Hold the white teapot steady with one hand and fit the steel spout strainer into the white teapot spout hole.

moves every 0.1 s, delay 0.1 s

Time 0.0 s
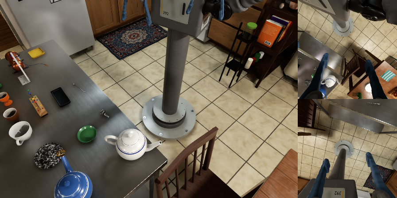C551 R483632483500600500407500537124e414591523 L558608454500600500593500463124e640557447

hold
Le501496505
Le502491514
Le503486522
Le503483527
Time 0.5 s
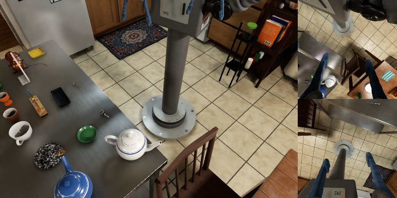C551 R483632483500600500407500537124e414591523 L558608454500600500593500463124e640556448

L501501499500500501460e504485527
L503506497500498503460e512498517
L507514493501496507460e522516503
L511524488502493512467
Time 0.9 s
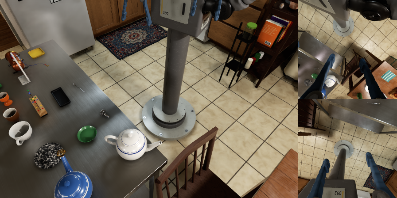C551 R483632483500600500407500537124e414591523 L558609454498600500593502464084e641551457

L513531483503491517500
L512536481504490520500
L509539480505490520500
L505540479505490520500
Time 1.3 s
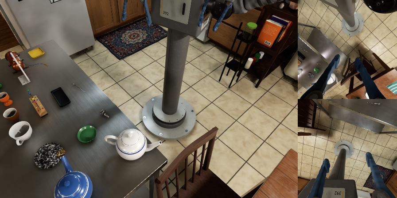C551 R483632483500600500407500537124e414591523 L562619448479598503594521474052e655568452

L501541478506490519500
L495542477506489519500
L489544475507489519500e496630478
L481546474508488518500
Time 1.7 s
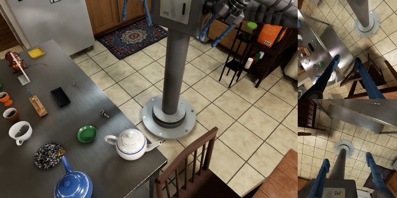C551 R483632483500600500407500537124e414591523 L562633441456590507589544487052e666605443

L475546472509488516500
L467545471510487514500
L461543471510487512500e487547504
L455540472510487509500e483532495
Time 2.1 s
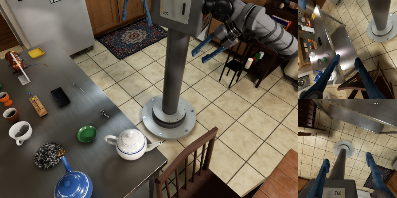C551 R483632483500600500407500537124e414591523 L553648432439578509579561505052e662641441

L451536473510487506500e476524486
L447533474509487503500e469516475
L444531475509487501500
L443528476508487498500
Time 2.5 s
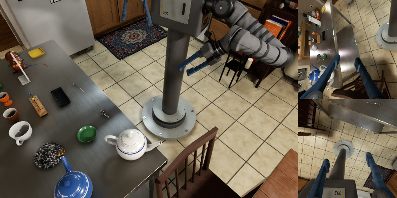C551 R483632483500600500407500537124e414591523 L536661423432573509573565523052e654651437

L442526478508487495500
L442525479508487492500
L441524480507486489500
L441523480506486487500
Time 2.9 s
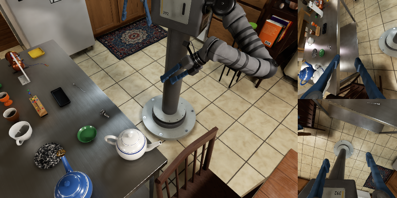C551 R483632483500600500407500537124e414591523 L517669416435576508572557540052e635658426

L440521480505486486500e420500473
L440521480505485485500
L440520481504485484500
L441520482503484483500
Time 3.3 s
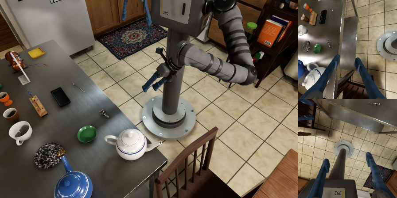C551 R483632483500600500407500537124e414591523 L496677410447585505572542554052e608659416

L441520482502484483500e422465486
L441520482502484483500e424455490
L441519481501484484500e423454497
L442520481500483485500e421459507
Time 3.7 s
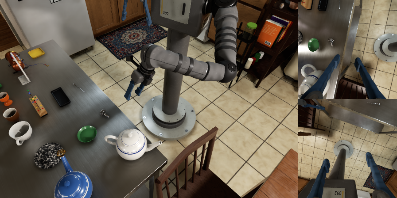C551 R483632483500600500407500537124e414591523 L475683405465594501569526568052e581649411

L442521480499483487500e420467518
L442523480499483491500e422476527
L444525480500484494500e426481534
L454525482500486498500e441489533
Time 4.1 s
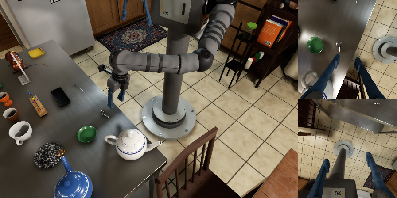C551 R483632483500600500407500537124e414591523 L455690400479598496559516579052e554637416

L467522484499489500500
L483516488499492501500
hold
hold
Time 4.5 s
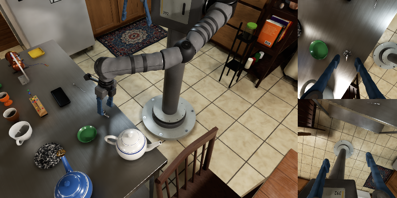C551 R483632483500600500407500537124e414591523 L444697396481598494550515586052e536634426

hold
hold
L500500499
hold
hold
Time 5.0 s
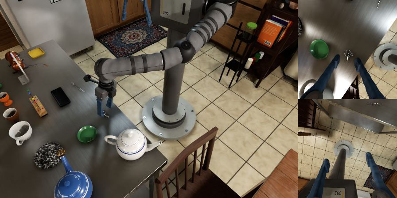C551 R483632483500600500407500537124e414591523 L444698395481598494548515586052e536634427

L495510502500501500500
L490520504501501500494
L488526505501502500500
L490524503
L495515501500501500500
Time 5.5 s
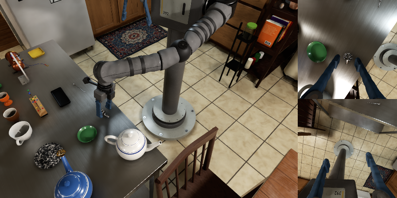C551 R483632483500600500407500537124e414591523 L441702396481598495549514586048e532636430

L498508500
hold
L500501500500500500492
hold
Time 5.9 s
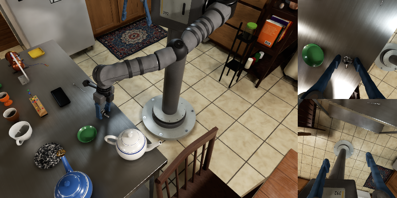C551 R483632483500600500407500537124e414591523 L440706396481598495550514585046e529637433

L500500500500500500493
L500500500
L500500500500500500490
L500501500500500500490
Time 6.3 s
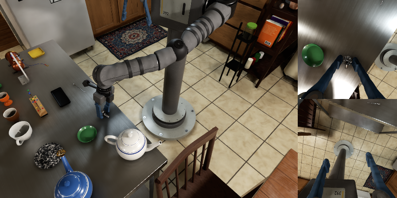C551 R483632483500600500407500537124e414591523 L440706396481598495550514585034e529637433

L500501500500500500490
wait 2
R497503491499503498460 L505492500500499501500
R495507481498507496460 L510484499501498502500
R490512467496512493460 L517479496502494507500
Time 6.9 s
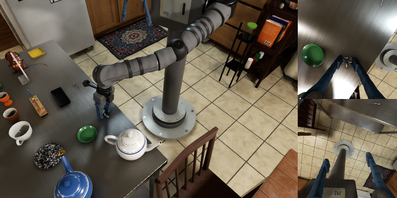C551 R483632483501600500407500538124e414591523 L440706396481598495550514585033e530637433

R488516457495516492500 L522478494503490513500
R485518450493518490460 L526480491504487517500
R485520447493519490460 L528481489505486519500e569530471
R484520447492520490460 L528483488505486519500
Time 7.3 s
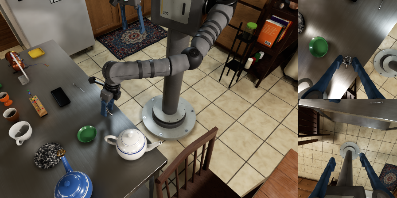C551 R479637470509599495415510552084e411599523 L447699395470595494540519590034e547641420

R484520447493520490460e497536495 L527484487505486519500
R485519447492520490460 L528485485504485519500
R485519447493520489470 L528485485504485520500
R485520447492520489500 L529486484504485520500
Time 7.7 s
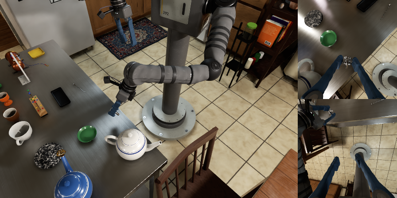C551 R474643452519597484431524568045e410610521 L456693390451587492520520596033e568651415

R485520446492520489500 L529486484504486520500
R485520446492520490500 L529487483504486519500
R486520446493520490500 L528488483504486519500
R486520446492520490500e509534489 L528488483504486519500
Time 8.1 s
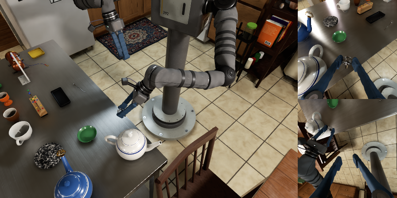C551 R469650435526592472452538579038e411620519 L466689385435574486499518598033e587661416

R486520446492520490500e511535488 L528488483504486519500
R486521447492520490500 L529488482504485519500
R486520446492520490500 L529489481504485519500e534530526
R487521446492520489500 L529490481504485519500
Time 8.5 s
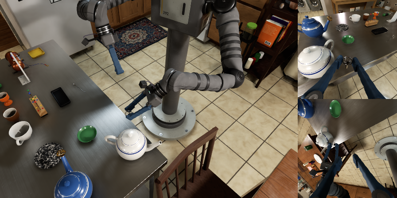C551 R464657417528587459476548584038e415631515 L475684379423560477479511597033e601670422

R487521446492520489500 L529490481503485519500
R487522446492520489500 L529489481503485520500
R487522447492520490500 L530489481503485520500
R488522447492520490500 L529490480504485520500
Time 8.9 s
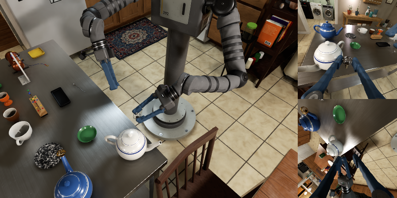C551 R460664399528579446502556583038e420641510 L485681373417543465461500592033e610679431

R489522447492520490500e529527481 L529490480503485519500
R490523447492520490500e532527479 L529491479503485519500
R491524447492520490500 L530491479503485519500
R493525448492520490500 L529491478504485519500
